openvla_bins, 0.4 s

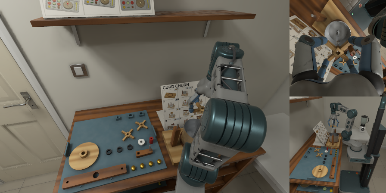R 274 54 607, 0 79 62, -98 12 -15, 90, tips 0 -54 157, 55 0 157, 0 56 158, -55 0 157. Base. Head -13 38. Camera 708, 0 -79 -62

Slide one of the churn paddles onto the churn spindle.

126 131 132 128 128 128 121 128 128 128 128 128 128 128 128 128 128 128 128 128 128 128 128 128
